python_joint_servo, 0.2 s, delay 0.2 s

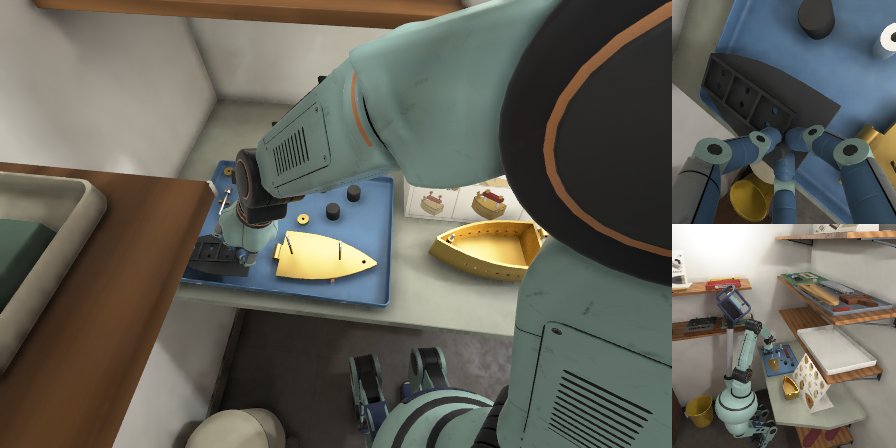R joints -39 12 118 23 22 122, 326 361 83, 11 42 -90, -21 -88 -43, 7, tips 0 -12 147, 9 5 146, -11 7 146. Torso joints 162. Base. Head -7 59. Camera 48 202 597, 51 -6 -86, -11 -99 0
arm.servo_j([-0.689, 0.206, 2.064, 0.394, 0.388, 2.126])
arm.gripper.move(0.007)
arm.move_thumb(0.000, -0.012, 0.147)
arm.move_index(0.009, 0.005, 0.146)
arm.move_middle(-0.011, 0.007, 0.146)
torso.move(0.162)
base.move(0.000, 0.000, 0.000)
head.move(-0.114, 1.029)

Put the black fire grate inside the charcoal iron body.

arm.servo_j([-0.689, 0.197, 2.070, 0.398, 0.384, 2.135])
arm.gripper.move(0.021)
arm.move_thumb(0.000, 0.014, 0.130)
arm.move_index(-0.019, -0.010, 0.123)
arm.move_middle(0.017, -0.011, 0.123)
